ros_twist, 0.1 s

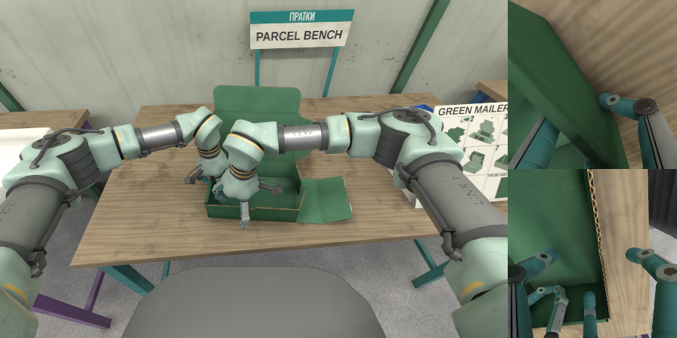R 441 47 62, 3 14 -99, -73 68 8, 89, tips 0 -58 147, 51 29 147, -38 17 146. L 545 115 16, 0 -3 -100, 8 100 -3, 5, tips 0 18 144, 4 -3 145, -7 -3 144. Base. Head 0 48. Camera 101 0 590, 67 0 -74, 0 -100 0

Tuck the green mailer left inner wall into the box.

right_twist: {linear: {x: 0.003, y: 0.002, z: -0.001}, angular: {x: 0.00, y: 0.00, z: 0.00}}
right_gripper: {position: 0.084}
right_thumb: {thumb_x: 0.000, thumb_y: 0.000, thumb_z: 0.000}
right_index: {index_x: 0.000, index_y: 0.000, index_z: 0.000}
right_middle: {middle_x: -0.112, middle_y: 0.094, middle_z: 0.021}
left_twist: {linear: {x: 0.003, y: 0.002, z: -0.002}, angular: {x: 0.00, y: 0.00, z: 0.00}}
left_gripper: {position: 0.001}
left_thumb: {thumb_x: 0.000, thumb_y: 0.000, thumb_z: 0.000}
left_index: {index_x: 0.011, index_y: -0.001, index_z: 0.001}
left_middle: {middle_x: -0.010, middle_y: -0.003, middle_z: 0.001}
cmd_vel: {linear: {x: 0.000, y: 0.000}, angular: {z: 0.00}}
head: {pan: 0.00, tilt: 0.00}
